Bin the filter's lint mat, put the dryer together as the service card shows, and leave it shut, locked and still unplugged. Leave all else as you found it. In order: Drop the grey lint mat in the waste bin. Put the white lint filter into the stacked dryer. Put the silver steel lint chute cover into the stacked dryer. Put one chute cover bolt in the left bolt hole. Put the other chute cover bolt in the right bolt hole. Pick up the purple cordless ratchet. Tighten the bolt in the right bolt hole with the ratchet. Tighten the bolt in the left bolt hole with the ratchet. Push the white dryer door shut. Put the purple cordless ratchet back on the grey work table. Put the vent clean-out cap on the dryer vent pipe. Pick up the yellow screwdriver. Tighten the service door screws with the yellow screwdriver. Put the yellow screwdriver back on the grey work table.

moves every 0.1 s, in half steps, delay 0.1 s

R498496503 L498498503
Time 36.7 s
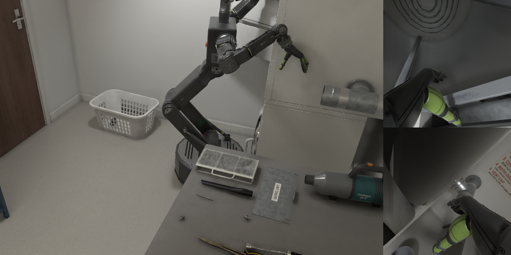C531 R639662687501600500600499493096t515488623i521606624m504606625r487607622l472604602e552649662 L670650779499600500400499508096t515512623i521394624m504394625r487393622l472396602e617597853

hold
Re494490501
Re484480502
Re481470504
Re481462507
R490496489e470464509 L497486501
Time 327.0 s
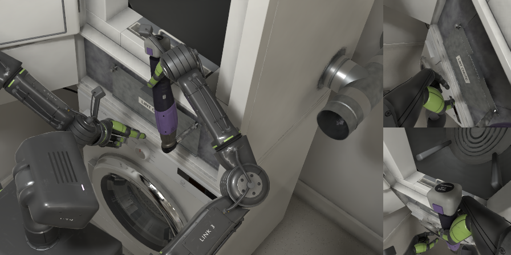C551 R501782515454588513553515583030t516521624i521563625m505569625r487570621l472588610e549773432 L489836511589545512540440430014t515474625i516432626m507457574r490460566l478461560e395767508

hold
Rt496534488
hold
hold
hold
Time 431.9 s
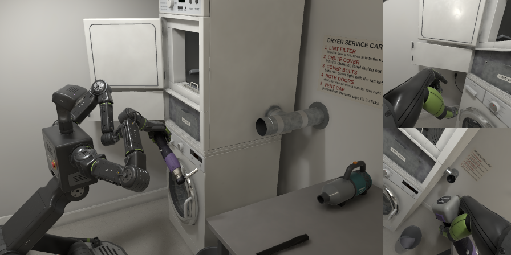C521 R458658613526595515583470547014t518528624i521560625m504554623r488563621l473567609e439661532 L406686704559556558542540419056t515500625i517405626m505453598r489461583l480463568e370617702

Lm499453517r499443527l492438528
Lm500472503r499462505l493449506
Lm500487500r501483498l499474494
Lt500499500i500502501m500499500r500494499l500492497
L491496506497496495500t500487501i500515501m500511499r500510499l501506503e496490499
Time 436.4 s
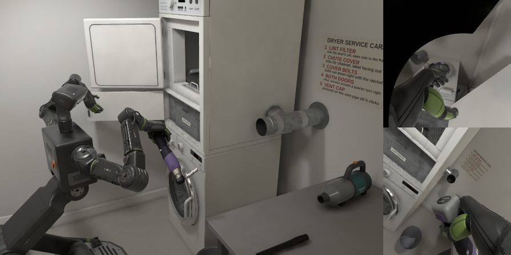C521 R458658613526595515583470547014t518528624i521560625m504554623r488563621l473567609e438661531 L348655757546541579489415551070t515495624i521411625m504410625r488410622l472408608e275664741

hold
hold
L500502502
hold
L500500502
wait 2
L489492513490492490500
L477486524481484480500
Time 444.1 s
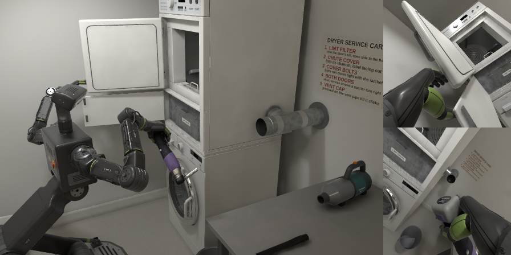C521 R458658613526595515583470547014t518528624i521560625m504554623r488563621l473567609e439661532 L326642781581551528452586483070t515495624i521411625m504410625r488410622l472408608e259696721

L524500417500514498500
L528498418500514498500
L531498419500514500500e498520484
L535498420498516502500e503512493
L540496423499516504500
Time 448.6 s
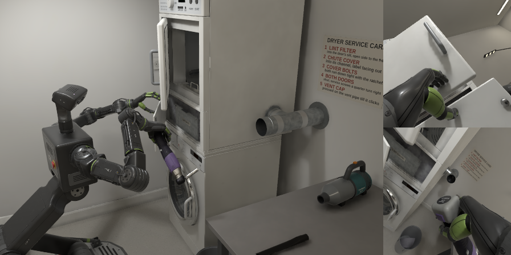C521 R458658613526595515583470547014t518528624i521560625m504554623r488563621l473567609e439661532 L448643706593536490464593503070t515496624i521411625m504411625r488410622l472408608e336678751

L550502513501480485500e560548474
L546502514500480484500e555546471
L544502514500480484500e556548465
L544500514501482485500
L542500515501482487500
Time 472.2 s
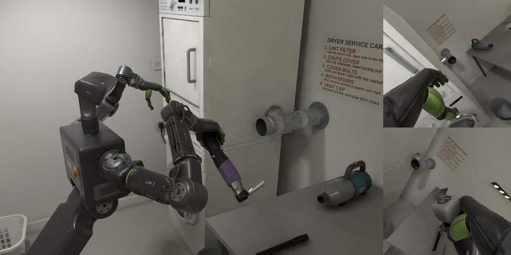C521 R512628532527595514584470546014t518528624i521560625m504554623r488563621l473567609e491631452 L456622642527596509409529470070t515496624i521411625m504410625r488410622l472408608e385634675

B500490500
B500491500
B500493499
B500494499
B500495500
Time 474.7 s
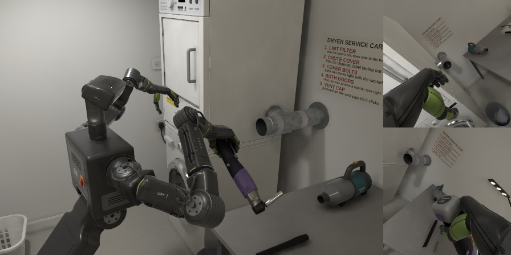C521 R523628516527595514584470546014t518528624i521560625m504554623r488563621l473567609e501631436 L467622626528596509409529470070t515496624i521411625m504410625r488410622l472408608e396634659

B500497500
B500498500
hold
hold
B500498500
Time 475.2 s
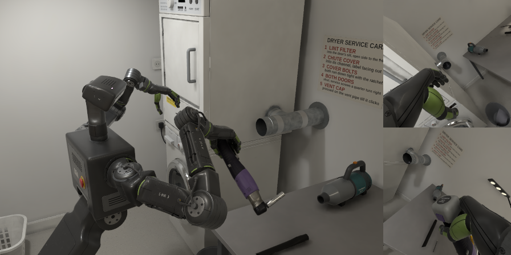C521 R524628516527595514584470546014t518528624i521560625m504554623r488563621l473567609e502631435 L468622625527596508409529470070t515496624i521411625m504410625r488410622l472408608e397634658

B500497500
B500496500
B500495499
B500494499
B500493500
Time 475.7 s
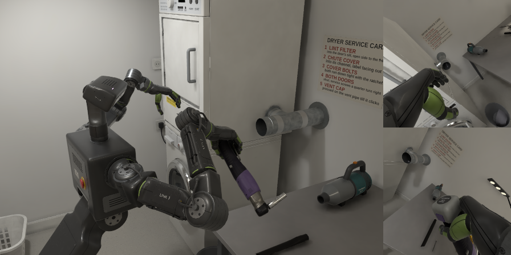C521 R525628514527595514584470545014t518528624i521560625m504554623r488563621l473567609e503631433 L469622623528596508409529470070t515496624i521411625m504410625r488410622l472408608e398634656

B500491500
B500490500
B500490500
B501489500
B501488499
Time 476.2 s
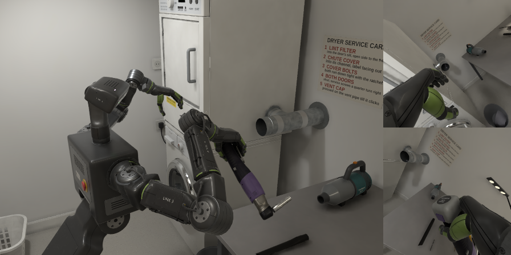C521 R528628509527595514584470546014t518528624i521560625m504554623r488563621l473567609e506631428 L472622618528596508409529470070t515496624i521411625m504410625r488410622l472408608e401634652

B500487499
B500487500
B500486500
B500485500
B500485499
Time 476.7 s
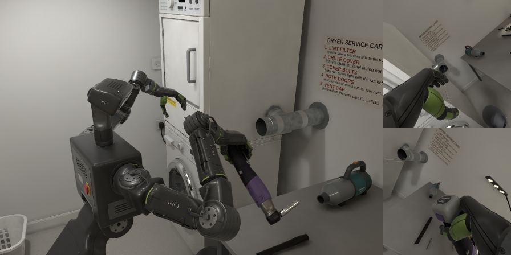C521 R532628503527595514584470545014t518528624i521560625m504554623r488563621l473567609e510631422 L476622612528596508409529470070t515496624i521411625m504410625r488410622l472408608e406634646

B500484499
B500484500
B501483500
B501483499
B500483499
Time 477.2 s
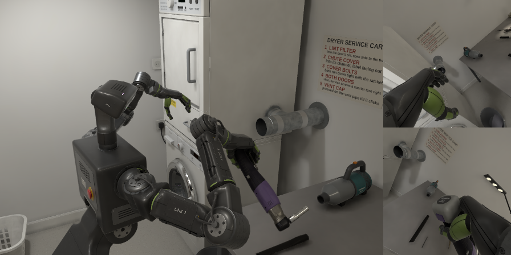C521 R537628495527595514584470545014t518528624i521560625m504554623r488563621l473567609e515631414 L482622605528596508409529471070t515496624i521411625m504410625r488410622l472408608e411634638

B500483500
B500482500
B500482500
B500482499
B501483499
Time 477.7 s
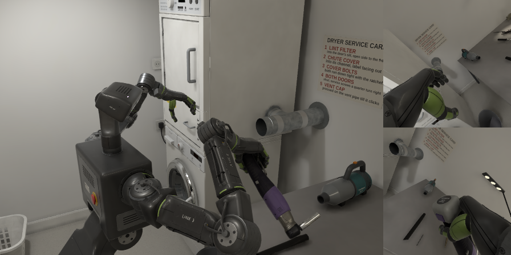C521 R542628487527595514584470545014t518528624i521560625m504554623r488563621l473567609e520631406 L487622596528596508409529471070t515496624i521411625m504410625r488410622l472408608e416634630

B501483499
B500483500
B500483500
B500484500
B500484499
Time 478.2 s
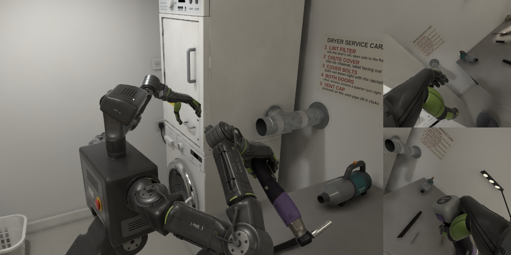C521 R547628479527595514584470545014t518528624i521560625m504554623r488563621l473567609e525631398 L492622589528596508409529471070t515496624i521411625m504410625r488410622l472408608e422634623

B500485499
B500486500
B500486500
B501486500
B501487499
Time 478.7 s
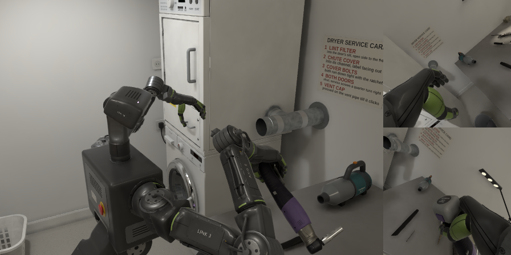C521 R552628473527595514584470545014t518528624i521560625m504554623r488563621l473567609e529631392 L497622582528596508409529471070t515496624i521411625m504410625r488410622l472408608e426634616

B500489499
B500489500
B500490500
B500491500
B500492500
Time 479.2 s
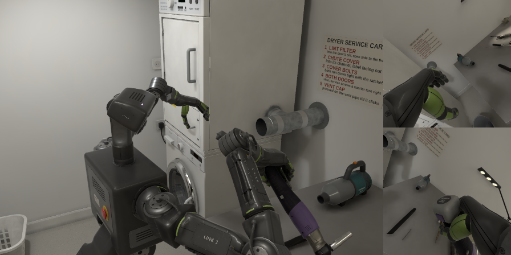C521 R555628467527595514584470545014t518528624i521560625m504554623r488563621l473567609e532631387 L500622577528596508409529471070t515496624i521411625m504410625r488410622l472408608e429634611

B500493500
B500494500
B500495500
B500496500
hold
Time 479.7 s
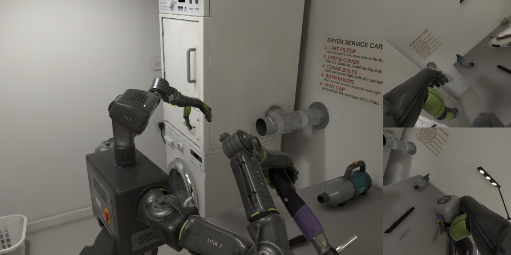C521 R557628465527595514584470545014t518528624i521560625m504554623r488563621l473567609e534631384 L502622575528596508409529471070t515496624i521411625m504410625r488410622l472408608e431634609

B500499500
hold
B500498500
B501497499
B501496499
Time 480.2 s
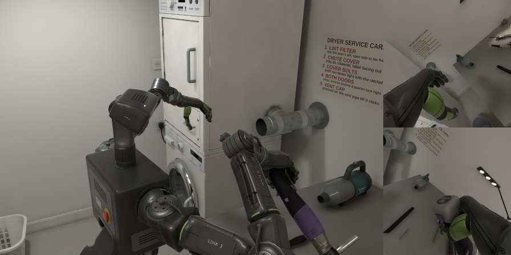C521 R557628464527595514584470545014t518528624i521560625m504554623r488563621l473567609e534631383 L502622574528596508409529471070t515496624i521411625m504410625r488410622l472408608e432634608

B501495500
B501493500
B501492499
B502491499
B502490499
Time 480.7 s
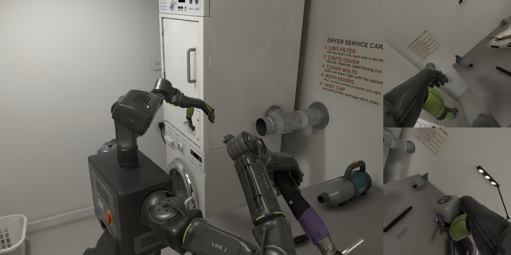C521 R560628461527595514584470544014t518528624i521560625m504554623r488563621l473567609e537631380 L505622571528596508409529471070t515496624i521411625m504410625r488410622l472408608e435634605

B502490499
B501490500
B502490500
B502490499
B501491499
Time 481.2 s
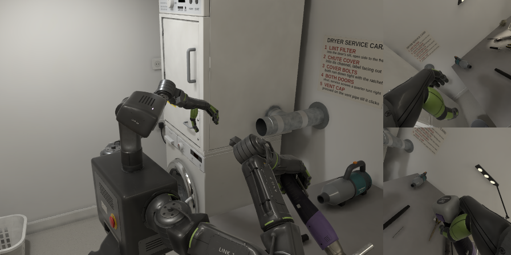C521 R563628457527595514584470544014t518528624i521560625m504554623r488563621l473567609e540631376 L509622567528596508409529472070t515496624i521411625m504410625r488410622l472408608e439634601

B501492499
B501493500
B501494500
B501496500
B501497499
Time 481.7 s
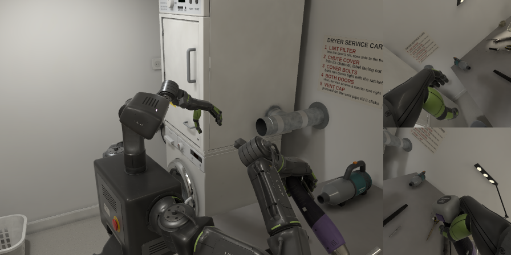C521 R566628454527595514585470544014t518528624i521560625m504554623r488563621l473567609e543631373 L512622564528596508408529472070t515496624i521411625m504410625r488410622l472408608e441634599

hold
hold
B500499500
B501497500
B501495500
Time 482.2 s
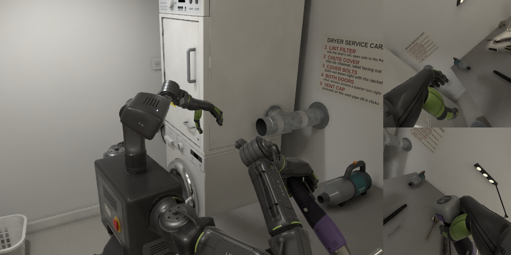C521 R566628453527595514585470544014t518528624i521560625m504554623r488563621l473567609e543631372 L512622563528596508408529472070t515496624i521411625m504410625r488410622l472408608e442634598

B501493500
B501492499
B501491499
B502491499
B502491500
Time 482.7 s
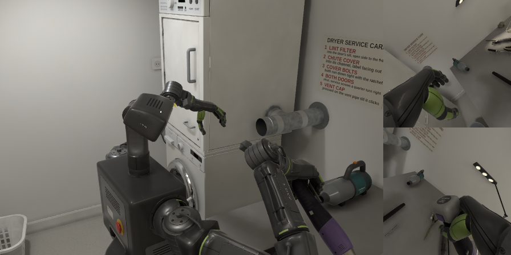C521 R569628449527595514585470544014t518528624i521560625m504554623r488563621l473567609e546631369 L516622560528596508408529472070t515496624i521411625m504410625r488410622l472408608e446634595

B502490500
B501490499
B501490499
B502491499
B502491499
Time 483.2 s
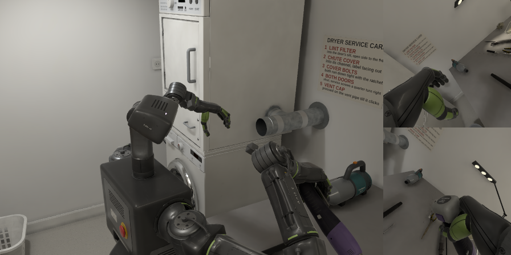C521 R573628445527595514585470544014t518528624i521560625m504554623r488563621l473567609e549631365 L520622555528596508408529472070t515496624i521411625m504410625r488410622l472408608e449634591

B501492499
B501493500
B501495500
B501496500
hold
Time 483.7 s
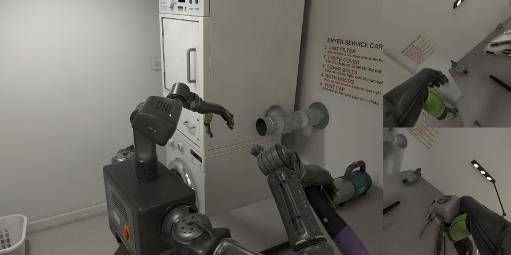C521 R575628442527595514585470543014t518528624i521560625m504554623r488563621l473567609e551631362 L522622553528596508408529472070t515496624i521411625m504410625r488410622l472408608e452634588

hold
B500499500
B500498500
B501496499
B501494499
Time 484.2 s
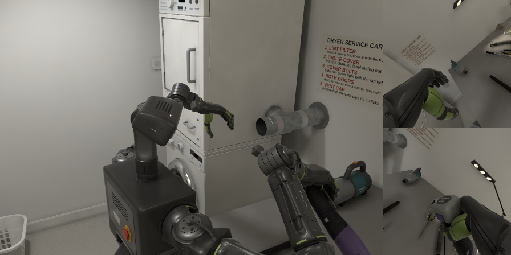C521 R575628442527595514585470543014t518528624i521560625m504554623r488563621l473567609e552631361 L523622552528596508408529472070t515496624i521411625m504410625r488410622l472408608e453634587

B501493500
B501492500
B502491499
B502490499
B502490499
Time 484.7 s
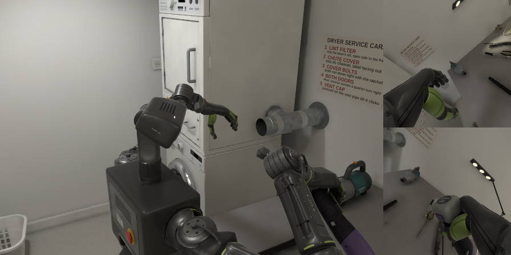C521 R579628438527595514585470543014t518528624i521560625m504554623r488563621l473567609e555631357 L526622549528596508408529473070t515496624i521411625m504410625r488410622l472408608e456634584

B501490499
B501490499
B502491500
B502491500
B501492499
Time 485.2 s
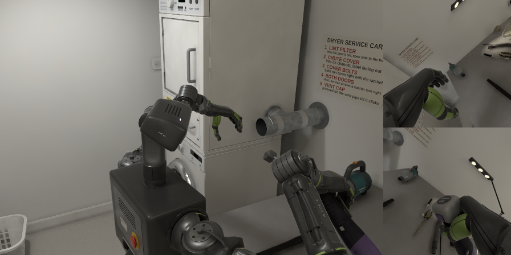C521 R582628433527595514585470543014t518528624i521560625m504554623r488563621l473567609e558631353 L530622544528596508408529473070t515496624i521411625m504410625r488410622l472408608e460634580

B501493499
B501494500
B501495500
hold
B500499500
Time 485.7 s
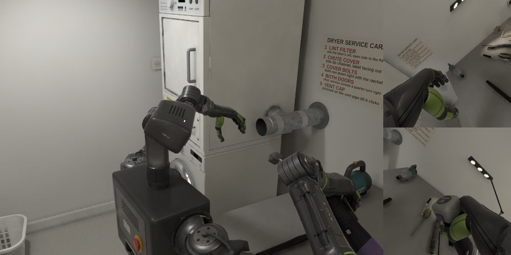C521 R584628431527595514585470543014t518528624i521560625m504554623r488563621l473567609e560631351 L532622542528596508408529473070t515496624i521411625m504410625r488410622l472408608e462634578

B500499500
B501498500
B501497500
B501495499
B501493499
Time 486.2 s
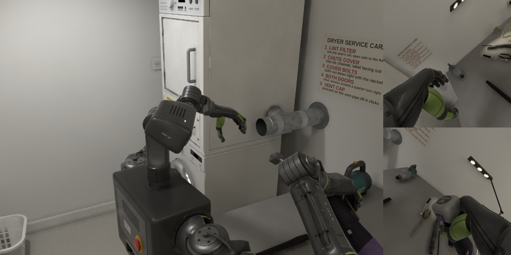C521 R585628430527595513585470543014t518528624i521560625m504554623r488563621l473567609e561631350 L533622541528596507408529473070t515496624i521411625m504410625r488410622l472408608e463634577

B501492499
B501492500
B502491500
B502490499
B502490499
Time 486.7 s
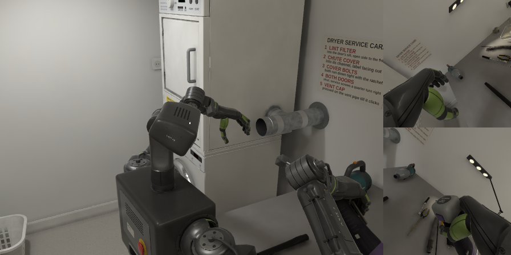C521 R588628426527595513585470543014t518528624i521560625m504554623r488563621l473567609e564631346 L536622537528596507408529473070t515496624i521411625m504410625r488410622l472408608e467634573

B501490499
B501490499
B502491499
B502492500
B501492500
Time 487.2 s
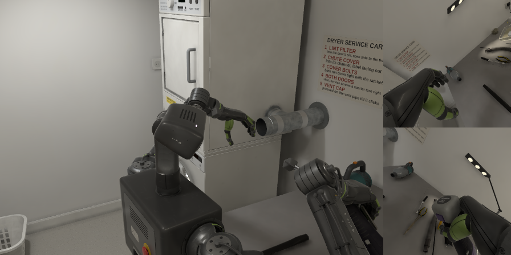C521 R592628422527595513585470542014t518528624i521560625m504554623r488563621l473567609e567631342 L540622533528596508408529474070t515496624i521411625m504410625r488410622l472408608e470634569

B501493500
B501495499
B501496499
hold
hold
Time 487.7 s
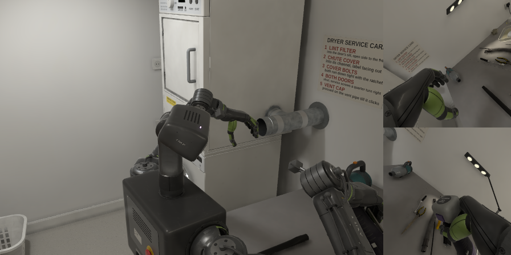C521 R593628419527595513586470542014t518528624i521560625m504554623r488563621l473567609e568631340 L542622531528596507408529474070t515496624i521411625m504410625r488410622l472408608e472634567

B500499500
B500497500
B501496500
B501495500
B501493500
